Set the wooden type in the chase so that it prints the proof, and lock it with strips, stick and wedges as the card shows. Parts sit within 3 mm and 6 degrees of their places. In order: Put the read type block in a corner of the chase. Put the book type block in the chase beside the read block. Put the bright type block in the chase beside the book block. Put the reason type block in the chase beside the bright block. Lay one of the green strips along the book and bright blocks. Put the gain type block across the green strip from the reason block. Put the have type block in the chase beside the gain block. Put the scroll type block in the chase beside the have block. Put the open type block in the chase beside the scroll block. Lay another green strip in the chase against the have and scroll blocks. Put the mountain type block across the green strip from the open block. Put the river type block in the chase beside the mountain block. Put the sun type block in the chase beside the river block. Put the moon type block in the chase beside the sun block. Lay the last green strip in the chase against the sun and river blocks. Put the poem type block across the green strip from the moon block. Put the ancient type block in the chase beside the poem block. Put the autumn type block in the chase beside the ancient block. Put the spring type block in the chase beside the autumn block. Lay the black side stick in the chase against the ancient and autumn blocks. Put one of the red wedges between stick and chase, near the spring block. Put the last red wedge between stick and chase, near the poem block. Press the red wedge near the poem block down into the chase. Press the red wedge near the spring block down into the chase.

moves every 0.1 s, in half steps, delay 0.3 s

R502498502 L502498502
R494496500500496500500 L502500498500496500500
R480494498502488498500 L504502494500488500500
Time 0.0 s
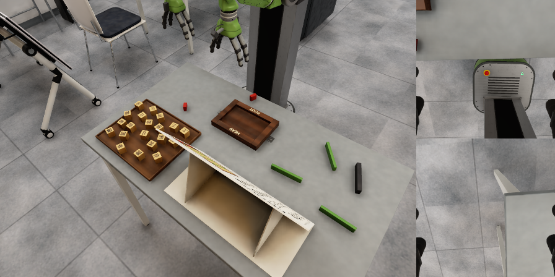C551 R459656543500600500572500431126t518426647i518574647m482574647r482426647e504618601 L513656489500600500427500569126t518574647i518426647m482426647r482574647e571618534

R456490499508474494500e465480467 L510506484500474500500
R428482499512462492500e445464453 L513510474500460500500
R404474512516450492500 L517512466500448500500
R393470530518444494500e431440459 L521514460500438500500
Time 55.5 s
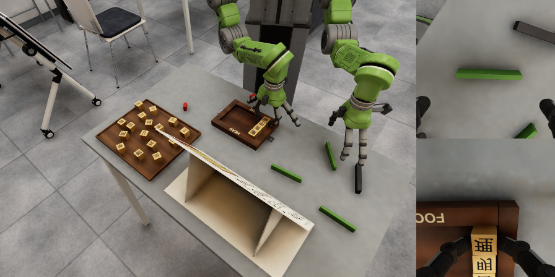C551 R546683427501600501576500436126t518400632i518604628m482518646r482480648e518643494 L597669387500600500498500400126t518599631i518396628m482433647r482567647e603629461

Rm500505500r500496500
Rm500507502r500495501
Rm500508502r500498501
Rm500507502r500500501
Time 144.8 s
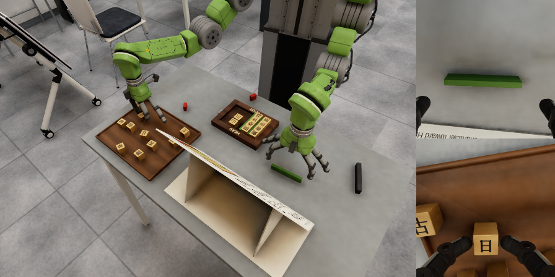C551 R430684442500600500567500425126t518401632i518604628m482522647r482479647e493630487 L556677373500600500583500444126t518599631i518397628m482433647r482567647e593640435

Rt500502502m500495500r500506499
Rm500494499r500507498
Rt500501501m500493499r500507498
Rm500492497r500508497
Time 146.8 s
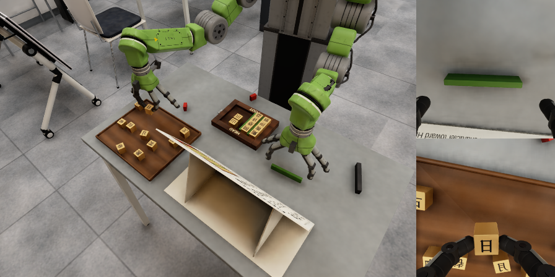C551 R443672440500600501594500465126t518401631i518604628m482519647r482481647e501626489 L556677373500600500583500444126t518599631i518397628m482433647r482567647e593640435

R570500489500422498500
R570498489500422498500
R572500489502422498500
R574500489502422498500
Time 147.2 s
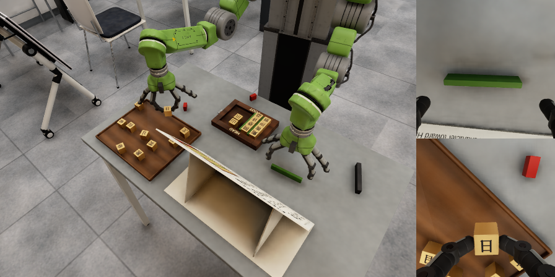C551 R456672437499600501599501516126t518401631i518604628m482519647r482481647e507625493 L556677373500600500583500444126t518599631i518397628m482433647r482567647e593640435

R574500489500422498500
R576500490500422498500
R576500490500422500500
R576500492500422500500
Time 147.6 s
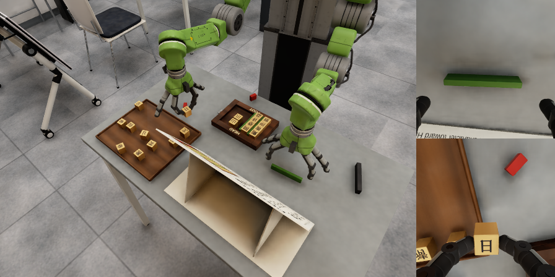C551 R473672434499600501568500573126t518401631i518604628m482519647r482481647e515623498 L556677373500600500583500444126t518599631i518397628m482433647r482567647e593640435

R580500494500422498500
R582498494500422498500
R584500496500422498500
R584502498500422498500e506506516
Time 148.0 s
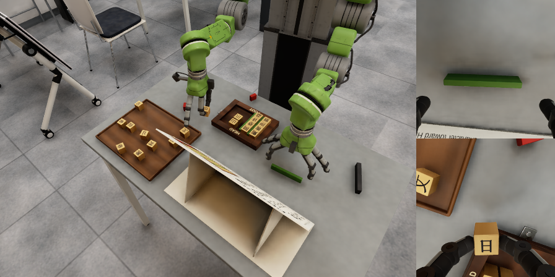C551 R489672432498600501515499599126t518401631i518604628m482519647r482481647e519622502 L556677373500600500583500444126t518599631i518397628m482433647r482567647e593640435

R584504500500424498500
R576506502500430498500
R566508505500440498500
R548506503500458498500
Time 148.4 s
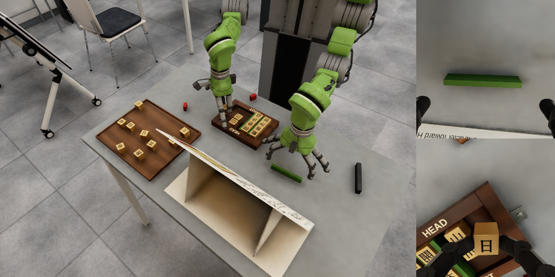C551 R507672431498600500458499591126t518401631i518604628m482519647r482481647e521622506 L556677373500600500583500444126t518599631i518397628m482433647r482567647e593640435

R530504503500474498500
R514502502
hold
hold
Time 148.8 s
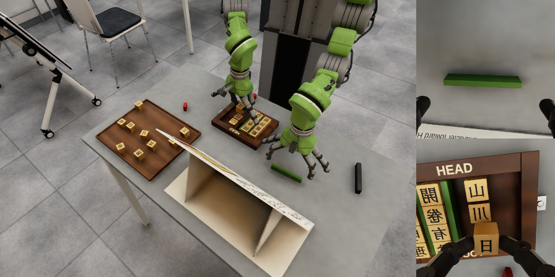C551 R520674431498600500426498567126t518401631i518604628m482519647r482481647e521622507 L556677373500600500583500444126t518599631i518397628m482433647r482567647e593640435

hold
R500508504
R500516504
R500524504
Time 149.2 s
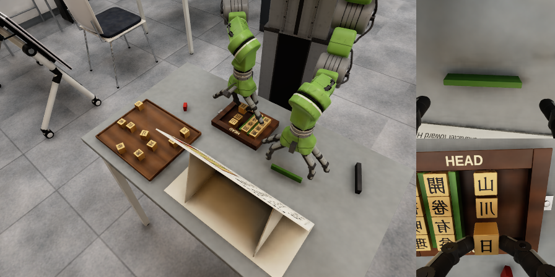C551 R521674431499600500424499565126t518401631i518604628m482519647r482481647e521622507 L556677373500600500583500444126t518599631i518397628m482433647r482567647e593640435

R500528502498500500500
R500528502
R500522502
R500514504
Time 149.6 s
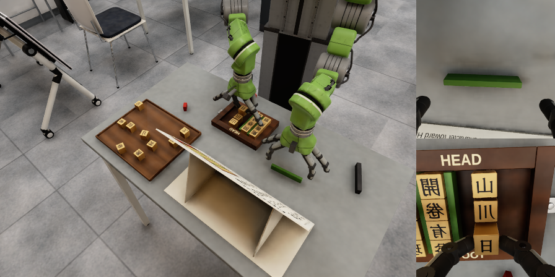C551 R521679431499600500424499566126t518401631i518604628m482519647r482481647e521624508 L556677373500600500583500444126t518599631i518397628m482433647r482567647e593640435

R500508504
hold
hold
Rt500507505m500505500r500495500
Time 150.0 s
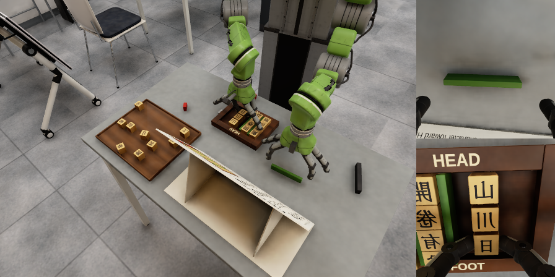C551 R521683432499600500424499565126t518401631i518604628m482519647r482482647e521625509 L556677373500600500583500444126t518599631i518397628m482433647r482567647e593640435

Rt500505504m500504499r500496499
Rt500500501
Rt500499500m500504500r500496500
Rt500498499m500502501r500498501
Rt500493494
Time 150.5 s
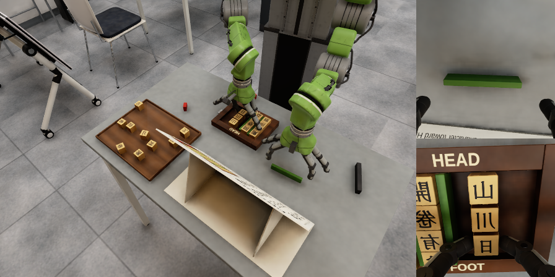C551 R521683432499600499424500565126t518404634i518604628m482522646r482478646e521625509 L556677373500600500583500444126t518599631i518397628m482433647r482567647e593640435

Rt500490491
hold
Rt500498498
Rr500500501
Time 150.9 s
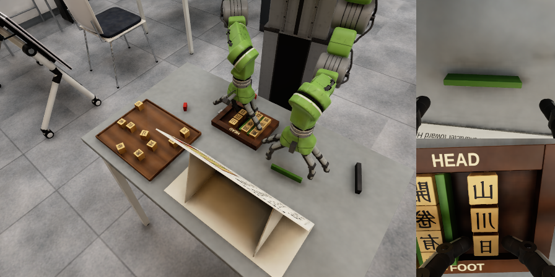C551 R521683432499600499424500566126t518399630i518604628m482525647r482477647e521625509 L556677373500600500583500444126t518599631i518397628m482433647r482567647e593640435

Rt500503503
Rr500499501
Rr500499500
R500492500
R500482500r500498499
R498470502500502500500
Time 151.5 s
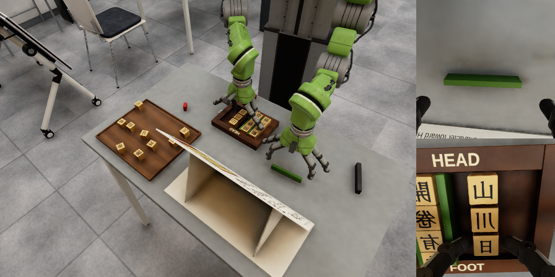C551 R521683432499600499424499565126t518396628i518604628m482525647r482477648e521625509 L556677373500600500583500444126t518599631i518397628m482433647r482567647e593640435

R492462502500508500500r500499499
R474464499500520500500
R456476497500536500500m500500499
R434488495500554500500
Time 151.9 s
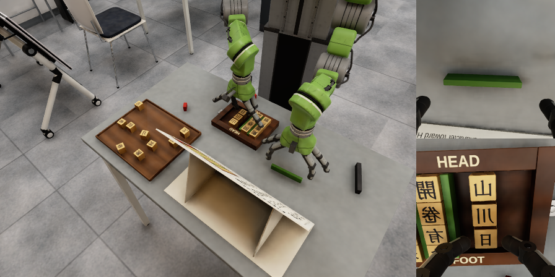C551 R520677431499600499426500567126t518396628i518604628m482524647r482475647e521623509 L556677373500600500583500444126t518599631i518397628m482433647r482567647e593640435

R420496494500566500500
R412500494502572500500
R410500494502574500500
R410498494500576502500
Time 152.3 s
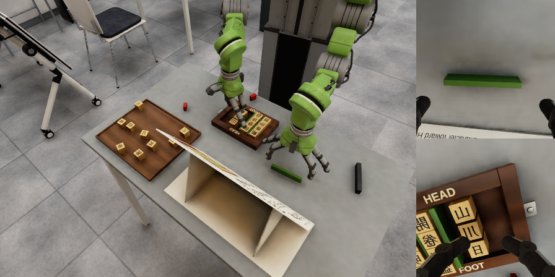C551 R509674430499600499450500586126t518396628i518604628m482524646r482475646e521623507 L556677373500600500583500444126t518599631i518397628m482433647r482567647e593640435

R412498496500576502500
R414498496500576502500
R416498494500576502500
R420500494500574502500
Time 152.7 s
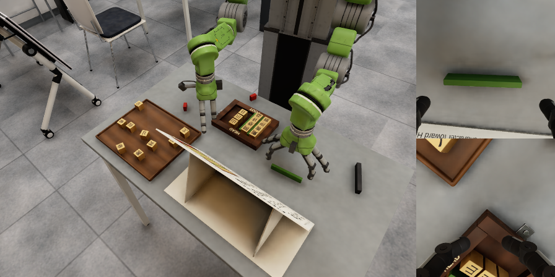C551 R487674429500600501511499599126t518396628i518604628m482524646r482475646e517625498 L556677373500600500583500444126t518599631i518397628m482433647r482567647e593640435

R420500494500574502500
R420498492500576502500
R422498490500576502500
R424498490498574502500
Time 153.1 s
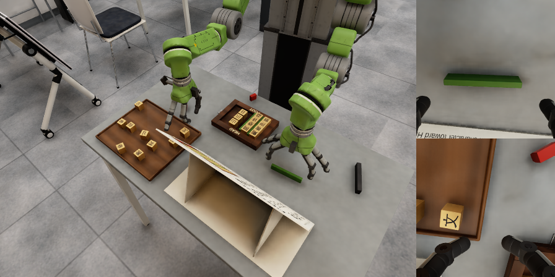C551 R469674427501600501563499578126t518396628i518604628m482524646r482475646e510626490 L556677373500600500583500444126t518599631i518397628m482433647r482567647e593640435

R426498489498574502500
R426500487500576502500
R426502485500574502500
R434504485498568502500
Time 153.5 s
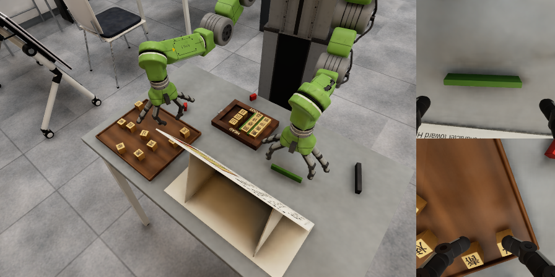C551 R454674425501600501592499539126t518396628i518604628m482524646r482475646e503626484 L556677373500600500583500444126t518599631i518397628m482433647r482567647e593640435

R444506487498558502500
R462506491500542502500
R478504494500524502500
R492502498498510502500
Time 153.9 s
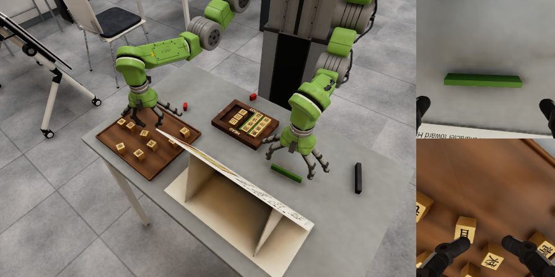C551 R439675421501600500599499487126t518396628i518604628m482524646r482475646e492625477 L556677373500600500583500444126t518599631i518397628m482433647r482567647e593640435

hold
hold
R504498502500500500500
hold
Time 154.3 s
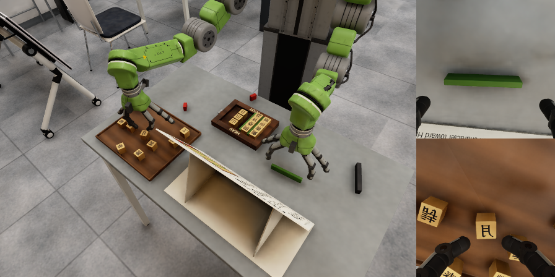C551 R434676420500600500596500471126t518396628i518604628m482524646r482475646e488624474 L556677373500600500583500444126t518599631i518397628m482433647r482567647e593640435

hold
R500510500
R500520500
R502528500
R502528500500498502500
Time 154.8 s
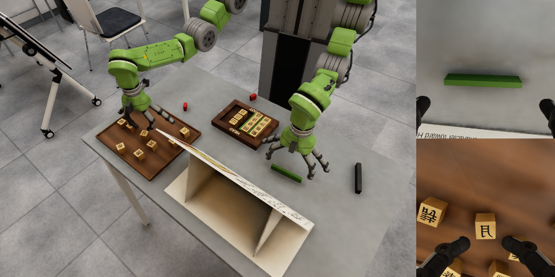C551 R434677420500600500596500470126t518396628i518604628m482524646r482475646e488625474 L556677373500600500583500444126t518599631i518397628m482433647r482567647e593640435

R500522500
R500516502
R502508502
hold
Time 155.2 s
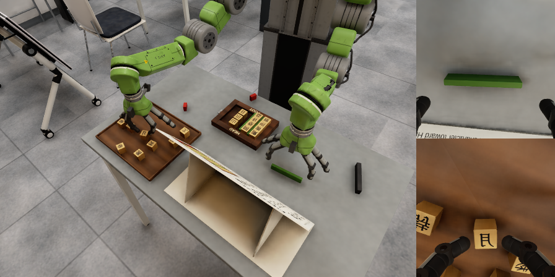C551 R434682420500600500596500471126t518396628i518604628m482524646r482475646e488626474 L556677373500600500583500444126t518599631i518397628m482433647r482567647e593640435

hold
hold
hold
Rt500503502m500496501r500504501
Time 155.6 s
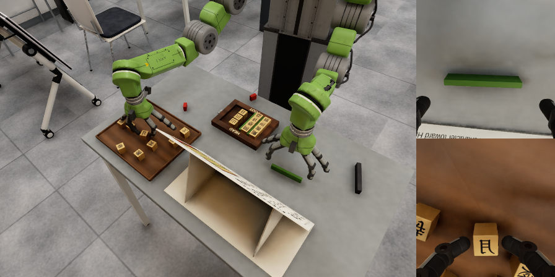C551 R434684420500600500596500471126t518396628i518604628m482524646r482475646e488627475 L556677373500600500583500444126t518599631i518397628m482433647r482567647e593640435

Rt500501500
hold
Rt500500499m500495500r500505500
Rt500501501m500495499r500505499
Rt500502502
Rt500502502m500494499r500507499
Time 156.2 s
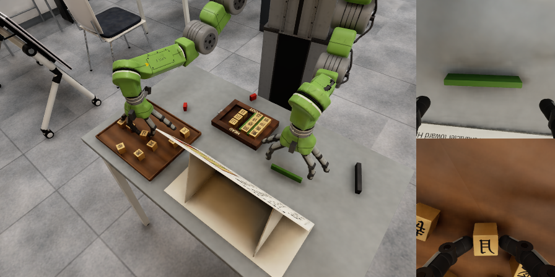C551 R434684420500600500596500471126t518398629i518604628m482520647r482480647e488627475 L556677373500600500583500444126t518599631i518397628m482433647r482567647e593640435

Rm500493498
Rt500501501r500507498
Rt500501501m500492497r500508497
hold
hold
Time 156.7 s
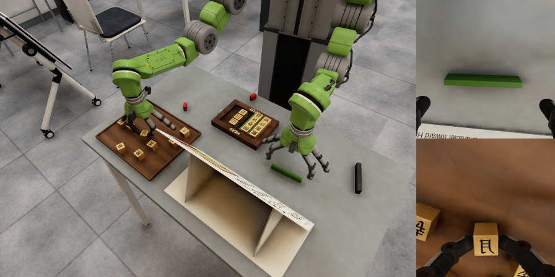C551 R434684420500600500596500471126t518400631i518604628m482519647r482481648e488627475 L556677373500600500583500444126t518599631i518397628m482433647r482567647e593640435

R502488502
R502476502
R500458500
R502446502500498500500
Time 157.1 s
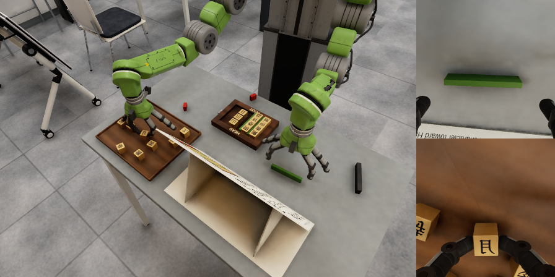C551 R434684420500600500596500471126t518401631i518604628m482519647r482481647e488627475 L556677373500600500583500444126t518599631i518397628m482433647r482567647e593640435

R512450504500492500500
R522466508500480500500
R540480513500464498500
R556492519502450498500
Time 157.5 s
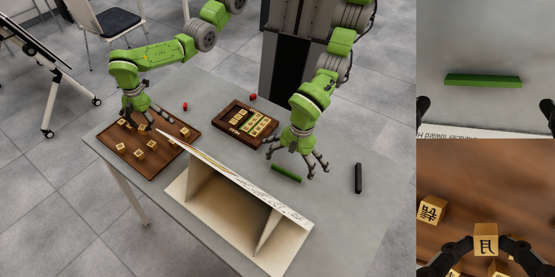C551 R435674420499600500596501474126t518401631i518604628m482519647r482481647e489624475 L556677373500600500583500444126t518599631i518397628m482433647r482567647e593640435

R568498523502438500500
R574500523500430500500
R578500522500428500500
R578500520502428500500e547494537 Le498502498
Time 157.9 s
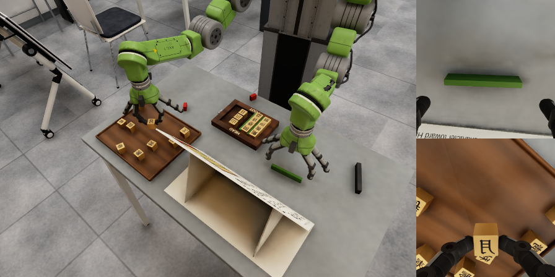C551 R444672423500600500600500502126t518401631i518604628m482519647r482481647e493625478 L556677373500600500583500444126t518599631i518397628m482433647r482567647e593640435

R578500518502428498500
R578500516502428498500
R580500516502428500500
R582500516500428500500
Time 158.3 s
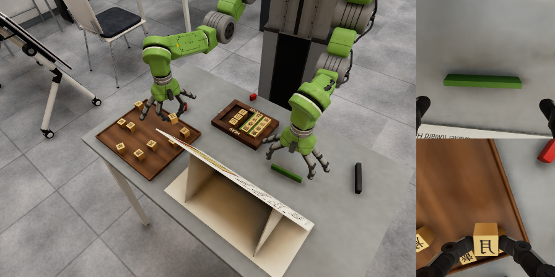C551 R462672428499600500581501559126t518401631i518604628m482519647r482481647e507625489 L556677373500600500583500444126t518599631i518397628m482433647r482567647e593640435

R584500514500428498500
R584500514500428498500
R584500514502428498500
R586500514502428500500
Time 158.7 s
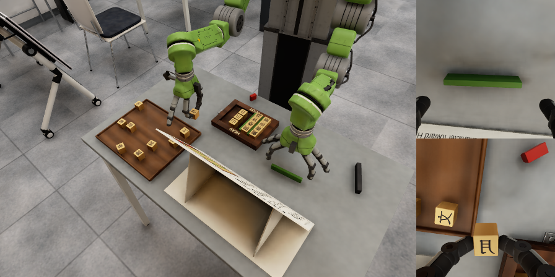C551 R480672431498600500539501592126t518401631i518604628m482519647r482481647e516625498 L556677373500600500583500444126t518599631i518397628m482433647r482567647e593640435

R588500512500430500500
R590500512500430498500
R592502514500428498500
R590504514500430498500
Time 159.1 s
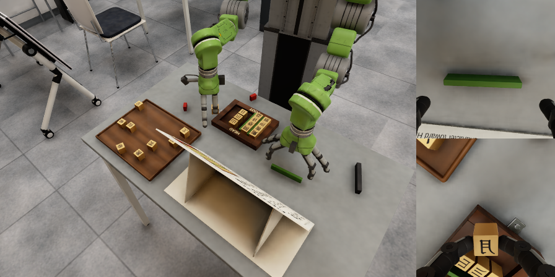C551 R496672433498600500492500600126t518401631i518604628m482519647r482481647e520624504 L556677373500600500583500444126t518599631i518397628m482433647r482567647e593640435

R584508514500436498500
R572510513500446498500
R552508509500462498500
R532504507500476498500e498510502
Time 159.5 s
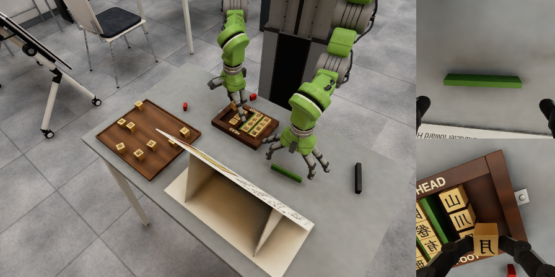C551 R517673436498600499439500579126t518401631i518604628m482519647r482481647e521622512 L556677373500600500583500444126t518599631i518397628m482433647r482567647e593640435

R514502504
R504500502500498498500
hold
hold
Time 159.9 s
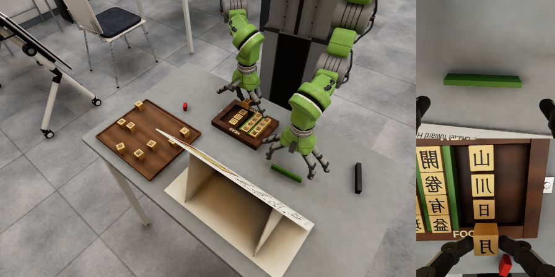C551 R525674437499600499424500565126t518401631i518604628m482519647r482481647e520624514 L556677373500600500583500444126t518599631i518397628m482433647r482567647e593641435

R502510504496500504500
R504520504492500506500
R504520504490500506500
R502516502492500506500
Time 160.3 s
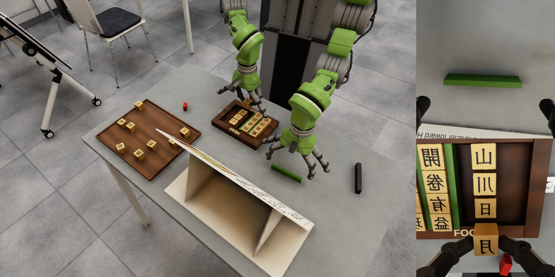C551 R525675437498600498424500565126t518401631i518604628m482519647r482481647e520624514 L556677373500600500583500444126t518599631i518397628m482433647r482567647e593641435

R496510498494500504500
R492502494
R492500492
R494500492
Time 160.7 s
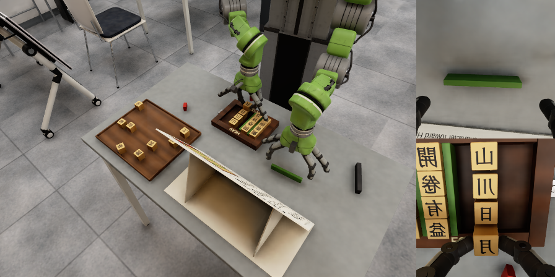C551 R525678437494600493424500565126t518401631i518604628m482519647r482481647e519626517 L556677373500600500583500444126t518599631i518397628m482433647r482567647e593641435

R498506496
R500510500500500500500
R500516502506500496500
R500516502510500492500
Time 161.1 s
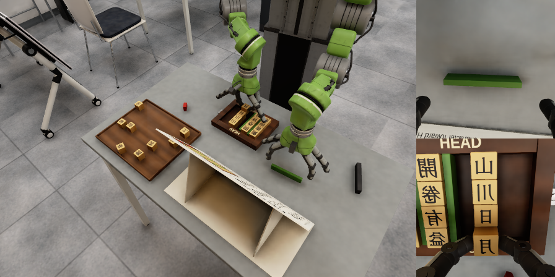C551 R524679435494600492424501565126t518401631i518604628m482519647r482481647e520627516 L556677373500600500583500444126t518599631i518397628m482433647r482567647e593641435

R500512500508500492500
R498508500506500496500
R500504502
hold
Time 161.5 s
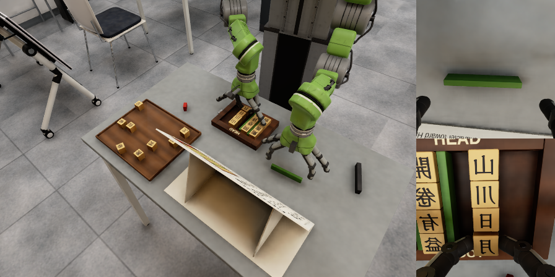C551 R524682435499600497424501565126t518401631i518604628m482519647r482481647e520627513 L556677373500600500583500444126t518599631i518397628m482433647r482567647e593641435

hold
Rt500505505m500504500r500496500
Rt500501501m500504499r500496499
Rt500498498
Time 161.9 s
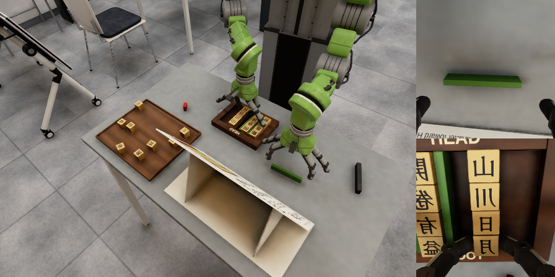C551 R524683435499600499424500565126t518401631i518604628m482519647r482481647e520627513 L556677373500600500583500444126t518599631i518397628m482433647r482567647e593641435

Rt500491492m500505500r500495500
Rt500494494m500503500r500497500
Rt500498498
Rt500501500
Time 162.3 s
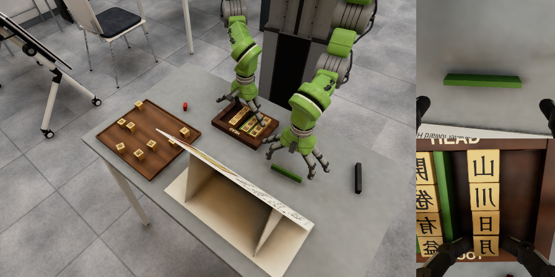C551 R524683435499600499424500565126t518399631i518604628m482523646r482477646e520627513 L556677373500600500583500444126t518599631i518397628m482433647r482567647e593641435

Rt500502501m500499500r500498501
Rt500501501r500499501
Rt500502502r500500501
Rt500502502
Rr500499501
Rt500501501 L500500502
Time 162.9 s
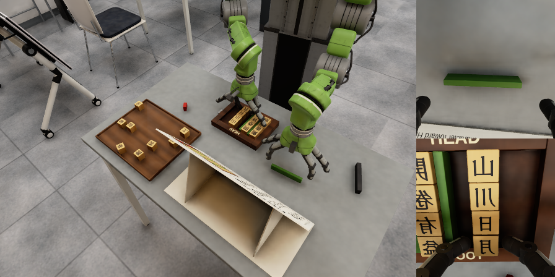C551 R524683435499600499424500565126t518398629i518604628m482524646r482476647e520627513 L556677373500600500583500444126t518599631i518397628m482433647r482567647e593641435

R500492502t500501501r500498500 L502508508
R500482502r500497500 L502518512498502500500
R498468500500502500500r500499499 L500532510
R492460500500506500500 L500540506
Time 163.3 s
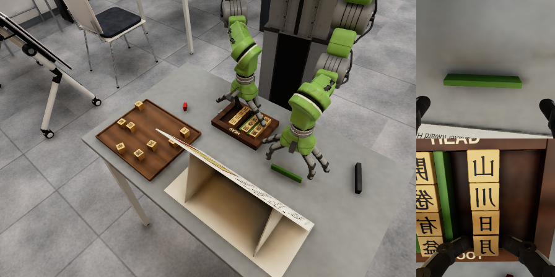C551 R524683435499600499424500565126t518400631i518604628m482524646r482476647e520627513 L556677373500600500583500444126t518599631i518397628m482433647r482567647e593641435

R476466500500520500500m500501500 L500534502
R456476501502534500500r500501500 L500522500
R436488501502550500500 L500512502
R420496500500564500500
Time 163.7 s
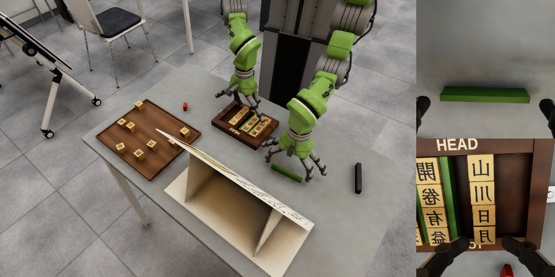C551 R522676435499600498426501567126t518400631i518604628m482524646r482475647e521625512 L556685375500600500582500443126t518599631i518397628m482433647r482567647e594644438

R412500500500570500500
R410500502500572502500
R410498502500574502500
R412498502500574502500
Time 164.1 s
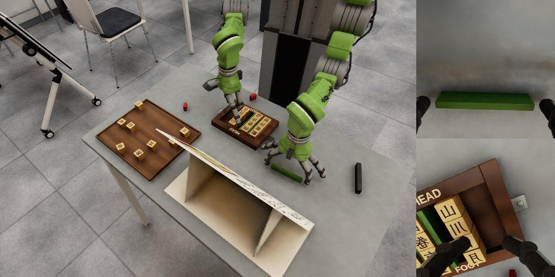C551 R505674435500600499465501594126t518400631i518604628m482525646r482476647e521625509 L556687375500600500582500443126t518599631i518397628m482433647r482567647e594644438

R414500502502572502500
R418500502502572502500
R418500502500572502500
R420498502500572502500
